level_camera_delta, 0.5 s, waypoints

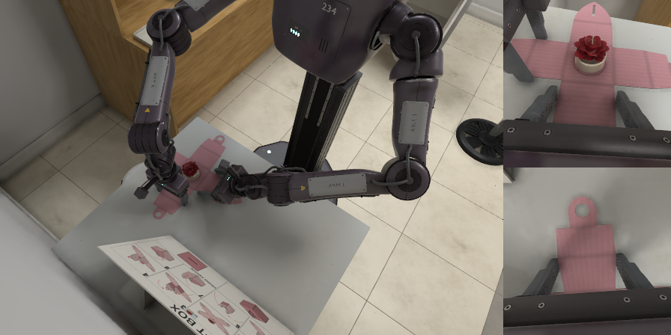R -187 926 466, 0 100 0, -86 0 51, 81. L -76 922 510, -67 64 38, 50 0 87, 83. Base. Camera 938, 5 85 52, 100 -6 0

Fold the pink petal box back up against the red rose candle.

R503477507487500508497 L500503500500500499497 B500500500
